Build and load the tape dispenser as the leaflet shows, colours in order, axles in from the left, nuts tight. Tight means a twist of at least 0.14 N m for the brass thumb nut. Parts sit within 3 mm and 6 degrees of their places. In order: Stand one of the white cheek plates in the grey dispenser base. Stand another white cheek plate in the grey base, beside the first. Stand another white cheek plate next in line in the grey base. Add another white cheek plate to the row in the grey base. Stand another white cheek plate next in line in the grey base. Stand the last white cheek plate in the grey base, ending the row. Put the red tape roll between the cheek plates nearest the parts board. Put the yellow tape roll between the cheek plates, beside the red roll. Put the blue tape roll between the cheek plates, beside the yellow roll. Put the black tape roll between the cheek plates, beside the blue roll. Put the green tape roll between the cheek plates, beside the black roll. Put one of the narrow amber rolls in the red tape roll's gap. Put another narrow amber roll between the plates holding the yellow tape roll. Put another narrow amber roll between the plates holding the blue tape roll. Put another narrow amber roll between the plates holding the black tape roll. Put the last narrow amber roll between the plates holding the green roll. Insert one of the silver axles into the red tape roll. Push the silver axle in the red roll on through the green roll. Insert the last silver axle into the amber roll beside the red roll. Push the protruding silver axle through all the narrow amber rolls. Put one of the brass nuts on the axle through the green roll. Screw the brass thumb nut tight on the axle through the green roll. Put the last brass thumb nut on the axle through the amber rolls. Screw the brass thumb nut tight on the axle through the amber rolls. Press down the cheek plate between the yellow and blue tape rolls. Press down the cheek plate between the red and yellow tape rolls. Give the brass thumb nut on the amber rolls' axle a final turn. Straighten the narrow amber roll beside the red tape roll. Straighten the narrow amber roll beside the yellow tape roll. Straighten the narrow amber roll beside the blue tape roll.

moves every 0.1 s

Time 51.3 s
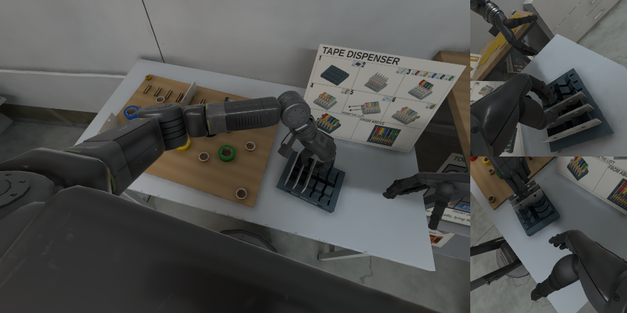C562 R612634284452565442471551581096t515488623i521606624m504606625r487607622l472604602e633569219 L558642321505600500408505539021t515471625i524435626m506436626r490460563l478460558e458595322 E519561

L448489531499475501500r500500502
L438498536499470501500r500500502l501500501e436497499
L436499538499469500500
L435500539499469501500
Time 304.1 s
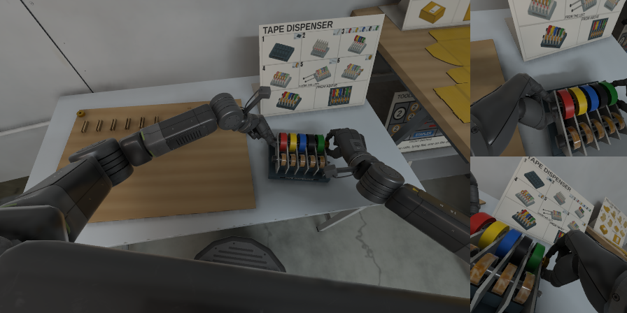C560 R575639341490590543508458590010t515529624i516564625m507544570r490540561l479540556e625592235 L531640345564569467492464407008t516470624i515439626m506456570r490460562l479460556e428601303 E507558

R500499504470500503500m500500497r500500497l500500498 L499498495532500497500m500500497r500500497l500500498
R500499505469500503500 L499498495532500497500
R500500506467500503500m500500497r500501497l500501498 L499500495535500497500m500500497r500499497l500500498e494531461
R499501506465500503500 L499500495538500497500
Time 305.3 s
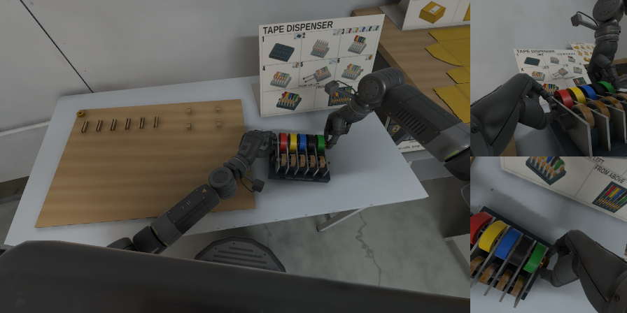C560 R575639342481582446507556583011t515529624i515565625m507545563r490543556l478542551e614581276 L531640344571555544493568427008t516469624i516438626m506455563r490458556l478458551e436629254 E507558

hold
hold
Rt501508498i501492498 L499499499t500492498i501509497r500499500
R499499499501500500500t500501500i500499500 L499497499t500499500i500502500r500499500
R499498499506500499500t500499500i500501500 L499496500495500500500t500501500i500499500r500501500
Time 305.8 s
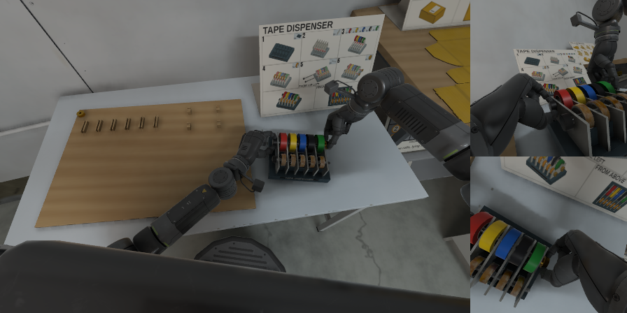C560 R575639342482582446506556582011t515529624i515566625m507545563r490543556l478542551e614581276 L531640344571555544493568427008t516470624i516437626m506455563r490457556l478458551e436629254 E507558

R499498497512501499500t500498500i500501500 L499496501488500500500t500502500i500499500r500501500
R499498496520501498500t500498500i500502500 L498497503479500501500t500502500i500498500e467476559
R499498495525500498500 L499498503473500502500t500502500i500498500
R499498494527500498500t500499500 L498498504469500504500t500503500i500497500
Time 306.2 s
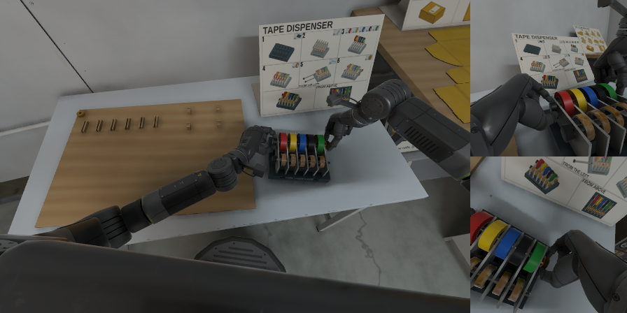C560 R575639342484593468508534594015t515526624i515568625m507545563r490543556l478542551e621582266 L531639344570565529493546412012t516473624i516435626m506455563r490458556l478458551e425621274 E507558

R499498493530500498500 L499498503465501504500i500497500m500500501
R499499493533500498500t500499500m500499504r500498504l501498502 L500498504463501503500t500501500i500497499m500501505r500502503l500500503
R498499493533500498500t500498500i500501500m500498507r500499503l501498505 L500499504463500503500m500500506r500501506l501502505e502466545
R498500493531500498500m500498507r500498507l500499504 L500499505465500503500i499500499m500500506r500501505l501503504e507472536
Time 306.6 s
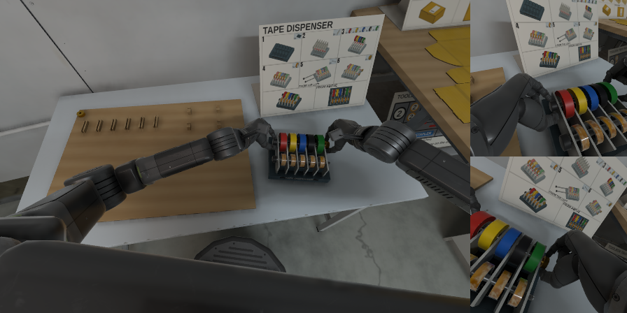C560 R575639341488598512509489599016t515525624i515568625m507544566r490542558l478540553e627584249 L531640345567574493492497400015t516474624i516432625m506456567r491460559l478459554e423608294 E507558

R499500494530500498500i500501500m499500506r500499504l500499502 L499499505467500503500m500500503l500502504e512479526
R499501495529500498500m499500505r500500504l501499504 L500499504468500502500m500500502r500500502l500501504
R498502495527500498500m500500502r500500502l501499504 L500499503470500502500m500500502l500500503
R498503496527500498500m500500502r500500502 L500501503470500502500m500500502r500500502
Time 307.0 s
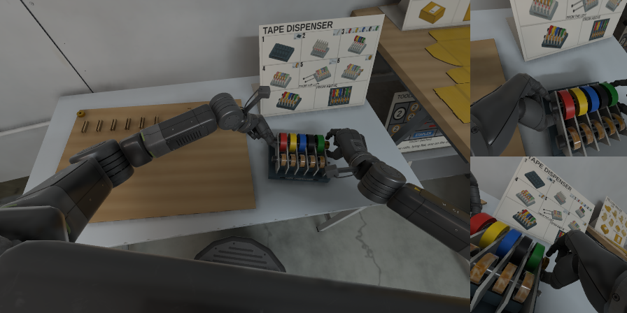C560 R574639340490586550507450587017t515524624i515570625m506543573r490541564l479539558e625593234 L531640346564566460494453412015t516474624i515432625m506456570r491460563l478461559e429601304 E507558

R499503497524500498500r500500502e468543460 L499501503474501501500m500500502r500500502
R501504497519501498500r500500502l500500501 L500500502480501501500m500500502
R502503498512502499500r500499501 L499500500487500501500m500500502r500500502
R501501499r500499501 Lm500500502
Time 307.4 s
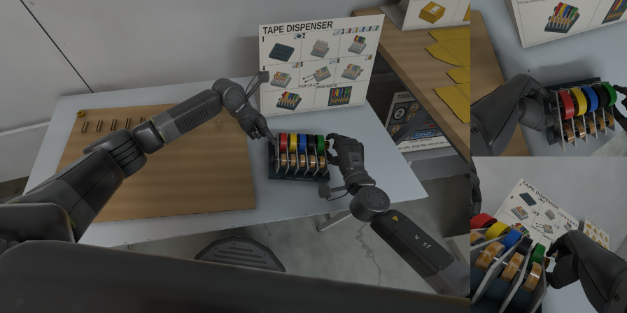C560 R574639340492570571506429570017t515524624i515570625m506543574r490541566l479539559e613607220 L531640346563552442494429430015t516474624i515432625m506457573r491460565l478461559e436598308 E507558

hold
hold
hold
Li500499500
R500500500t500504500i500495500 L500499500t499496500i500504500
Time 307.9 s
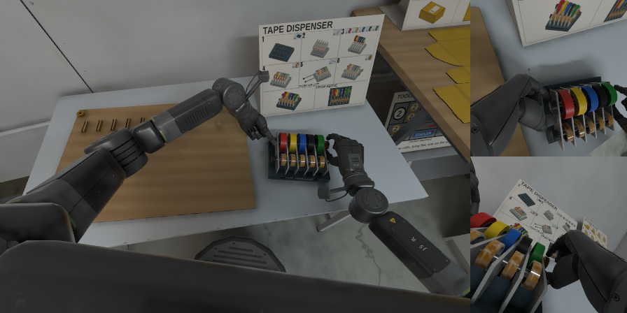C560 R575639340492569572506428569017t515524624i515570625m506543574r490540566l479539559e612608220 L531640346562552442494428431015t516474624i515431625m506457574r491460566l478461559e436598308 E507558

R500501500 L500499499
Ri500495500 Lt500496500
R499499500499500500500t500503501i499500500 L499500499501500500500t500496500i500504500
R499498501495499500500 L499499499506500500500i500504500
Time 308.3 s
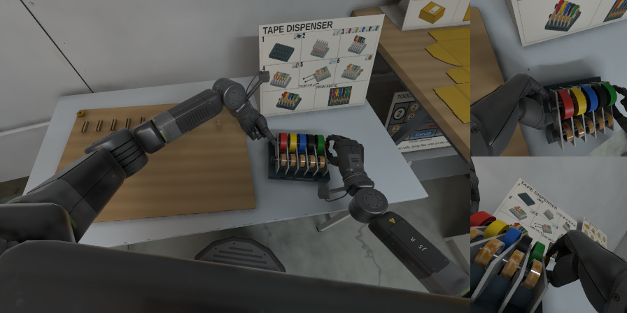C560 R575640340492569572506429570012t515528624i515567626m506543574r490540566l479539559e612608220 L531640346562552442494429430009t515470624i515435625m506457574r491460566l478461559e436598308 E507558

R499497502489499500500t500501500 L499498498513500499500t500501500i500501500
R499496503482500501500t501504498i501493498r500500499e531465532 L499498498520500498500t501495499i501504499r499500499
R499496503477500502500t501509497i502488497m500500497r500500497l501501498e531459539 L499498497525500498500t501489497i501509497m500500497r500500497l501500498
R500497503474500502500t501514496i502485496 L499498496528500498500t501485495i502513496r500500497
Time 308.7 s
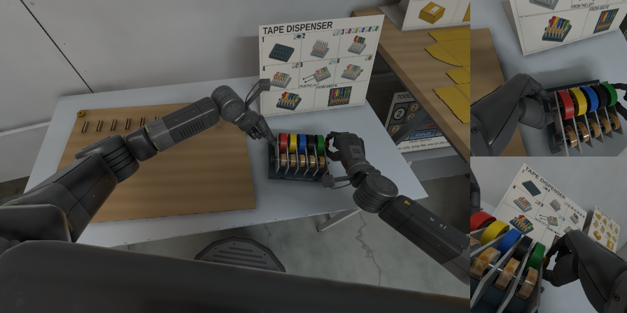C560 R575640341490583554507446584010t515529624i515565625m506543573r490540565l479539559e623596232 L531640346563564457493450414008t516470624i515437625m506456573r490460565l479461559e430600305 E507558

R500497503473500502500m500500497r500500497l501500497 L499498495529500497500m500500497r500500497l501499497
R500497504471500502500i502488497m500500497r500500497l500500497 L499498495530500497500t500486496i502513496m500500497r500500497
R500498505470500502500m500500497r500500497 L499499495532500497500m500500497r500500497l500500498
R500499505468500503500m500500497r500500497l500500498 L499499495535500497500m500500497r500500497l500500498
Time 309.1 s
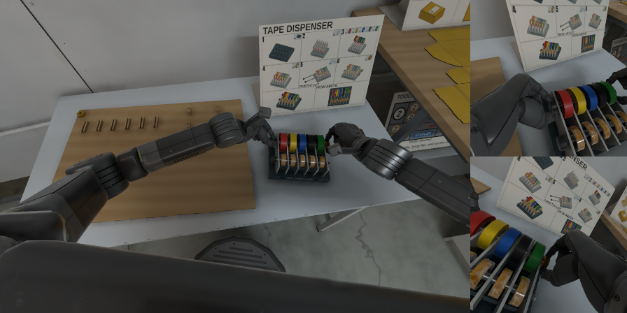C560 R575640341488598518508483598010t515529624i516564625m506543569r490540561l479539555e627584247 L531640345566574488492491401007t516468624i515437625m506456569r490460561l479460555e424607296 E507558

R500500505466500503500m500500497r500500497l500501498 L498499495537500497500m500500497r500500497l500500498
R499500506466500503500 L499500495537500497500
R498500505470500502500m500500497r500501498l500501498 L499501496533499497500m500500497r500499498l500499498
R499500504474500502500 L499501497529499497500
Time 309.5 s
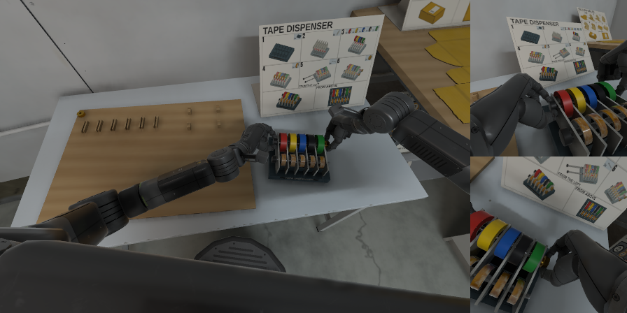C560 R575640341484595473508529595010t515529624i516564625m506543566r490540558l479540553e622581264 L532639344569568524492540409007t516468624i515437625m507456566r491460558l479460553e424620278 E507558

R499501504477500502500 L499501497526499497500
R499501503481500502500t501514496m500501498r499501498l500501499 L499501497522500497500m500499498r499499499l500499499e528523446
R498500502486500501500 L498502497516500499500
R498499501492500500500 L498502498509500500500
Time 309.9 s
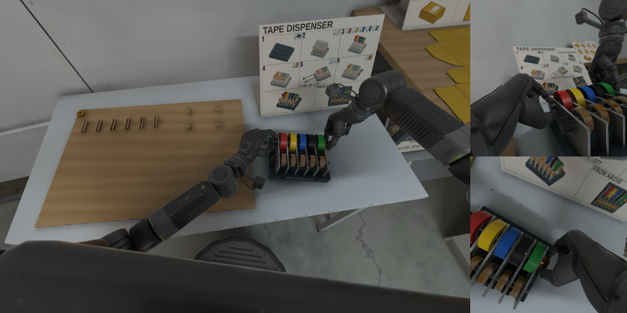C560 R575640342481583447507555583010t515529624i516564625m506544563r490541556l478541552e615581275 L531639344571555543494566425007t515468624i515437625m507455563r490459557l478458552e434628257 E507558

Rr500502499 Li502514496r500499499l500500499
R499499499
hold
hold
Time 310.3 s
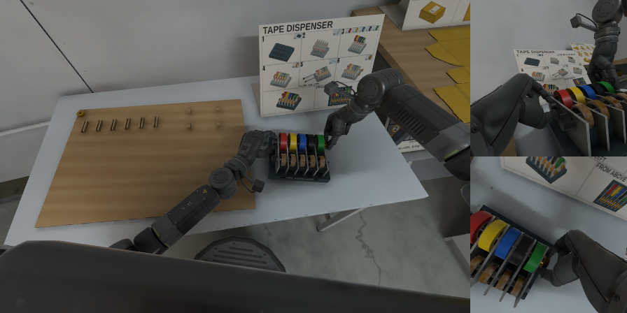C560 R575639342482582445507557582010t515529624i516564625m506544563r490543556l478542551e614581276 L531640344571554545494568427007t516468624i515437625m507455563r490458556l478458551e436629253 E507558

hold
L500498500
hold
hold
R499498500t501512497i501489497 L498498499t499489497i502513496r500499500
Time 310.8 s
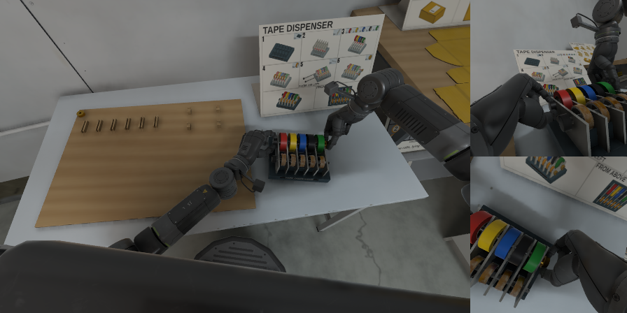C560 R575640342482582445507556582010t515529624i516564625m506544563r490543556l478542551e614581276 L531640344571554545494568427007t515468624i515437625m507455563r490458556l478458551e436629254 E507558

R499497501501500500500t501505499i501495499 L498497499499500500500t500495499i501506499
R499497500505500500500t500499500i501500500 L499496500495500500500t500501500i500499500r500501500
R499497498511500499500t500499500i500501500 L499496502489500500500r500501500
R499497496517500498500t500498500i500501500 L499497503480500501500t500501500i500498500e469478556
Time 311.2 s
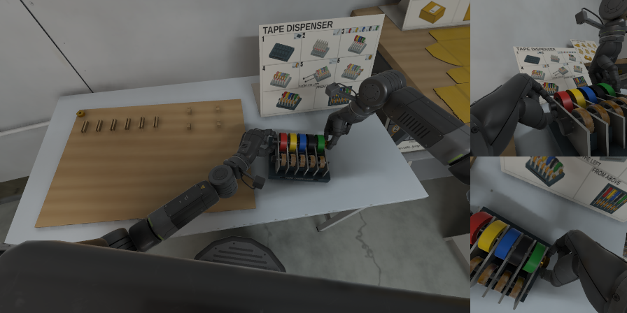C560 R575639342482586452507550586012t515528624i516566626m506544563r490543556l478542551e616581273 L531639344571557541494562422010t515471624i515436625m507455563r490458556l478458551e430627262 E507558

R499497496522500498500t500498500i500502500 L499498503474500503500t501501500i500497500
R500498495525500498500t500497500i500503500 L498499503470500503500t501502500i500497500
R500498494528500498500 L499499503467500503500e490467553
R499498493531500498500 L500499504464501503500
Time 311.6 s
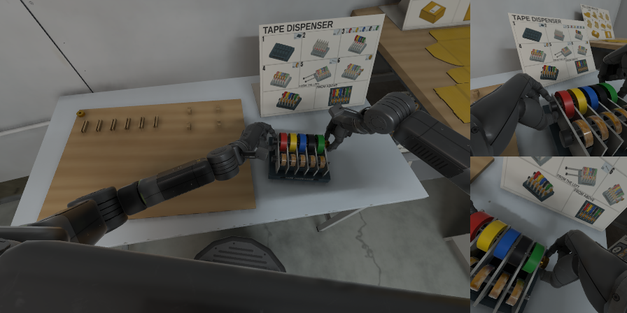C560 R575639342485598485508517598017t515525624i516569626m506544563r490543556l478542551e624582259 L531639345569571514493526404014t516473624i515433625m507455563r490458556l478458551e423615284 E507558

R498499492532500498500t500499500m500499502r500499502l500500501 L499499505462501503500t500501500m500501505r500500503l501501504
R498500492532500498500m500499506r500498504 L499499504462501503500m500502507r500501503l500501503
R498500494527500498500m500500507r500497505l501498505e503510468 L499498504468500503500m500501508r500501507l501502506
R498500495520500499500m500500506r500499506l500499504 L500498502477500502500l500501503
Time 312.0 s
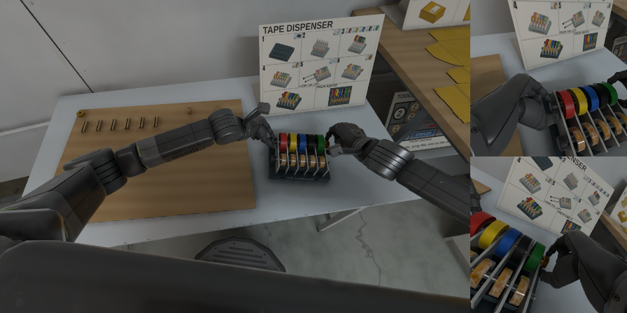C560 R575639340488596527508474596017t515524624i515569626m506543568r490541559l478541553e628585243 L531639345565572477493476403014t516474624i515432626m507457569r490459560l478460554e425603300 E507558

R499500498511500499500m500500502 L500499501486501501500m499499504l500500503
Rm500500502r500501503l500500502 Lr500500502l500500502
Rm500500502r500500502 L499498500499500500500m500500502r500500502
R499499500501501500500r500500502l500500502 Lr500500502
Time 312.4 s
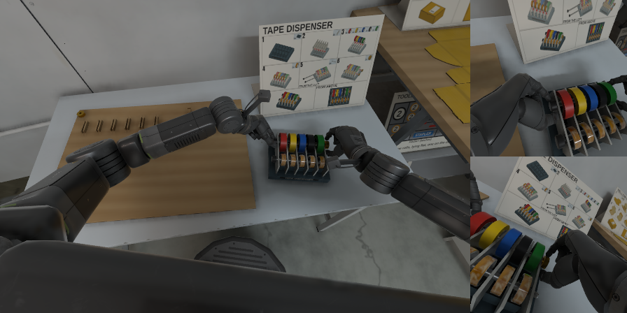C560 R575639340489593536507464593017t515524624i515570626m506543571r490541564l478540557e627587240 L531639345564569468492464407014t516474624i515432626m506457573r490460565l478460558e426601303 E507558

Rm500500502l500500501 Lm500500501l501500501
R499499499500500500500m500500502r500499501l501500501
hold
hold
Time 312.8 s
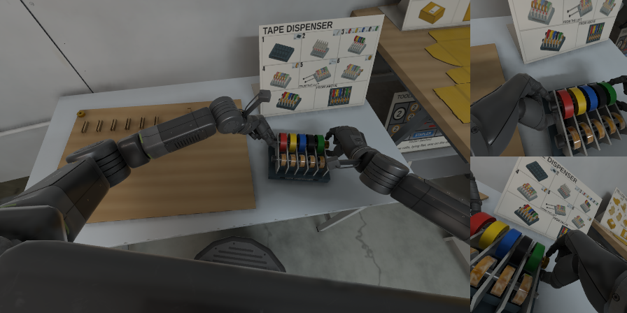C560 R575639340489592537508464593017t515524624i516570626m506543574r490540566l479540559e627587240 L531639345564569468493464407014t516474624i515432626m506457574r490459566l479460559e426601303 E507558

Ri500499500l500499501 Lt500499500i500501500
Rt500505500i500494500l500499501 L500500499t499495500i500505500
hold
Ri500494500 Lt500495500i500506500
R499499500499500500500t500501500i500498499 L499499499501500499500t500499500i500502500
